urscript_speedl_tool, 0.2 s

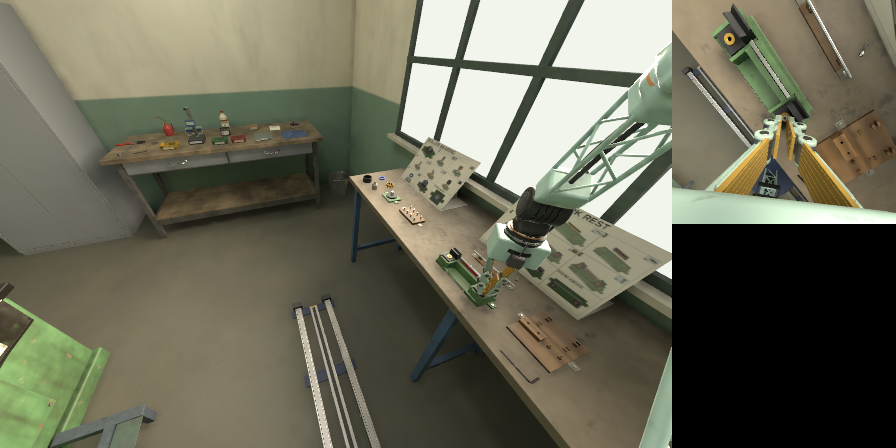R 509 651 456, -1 100 0, 91 1 -41, 9. Base. Camera 728, 0 63 78, 100 0 0

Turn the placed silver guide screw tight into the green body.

speedl(in_tool([0.001, -0.014, 0.001, -0.02, 0.02, 1.04]), a=5)
rq_move(255)
set_base([0.000, 0.000, 0.00])
